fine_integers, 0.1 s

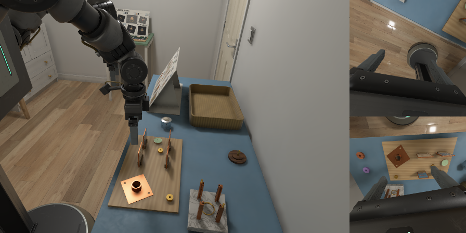R 525 -53 243, 0 0 -100, 0 100 0, 110. L 411 366 232, 0 0 -100, 0 -100 0, 110. Base. Camera 564 -605 667, 13 82 -56, 99 -11 7
52485,-5278,24277,3,-31405,3,11000,41124,36585,23231,31410,-6,-10,11000,0,0,0

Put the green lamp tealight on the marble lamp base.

52470,-5233,24293,1,-31415,9,11000,41116,36615,23226,31410,-6,-2,11000,1924,97,1111
